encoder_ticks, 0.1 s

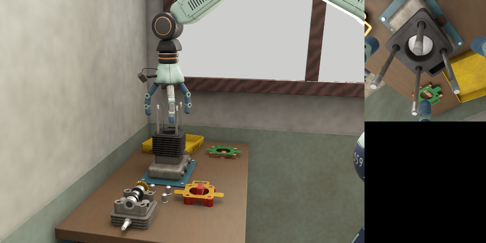R joints 17 47 70 1 57 63, 585 -181 190, -1 -1 -100, 17 -99 0, 122, tips 0 -69 147, 59 34 147, -60 35 147. Torso joints 299. Base. Camera 520 792 411, 2 -97 -25, -100 -3 1
2238,2585,2850,2065,2696,2764,122,0,-69,147,59,34,147,-60,35,147,299,0,0,2048

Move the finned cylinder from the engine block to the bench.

2237,2615,2855,2066,2659,2763,122,0,-69,147,59,34,147,-60,35,147,299,0,0,2048
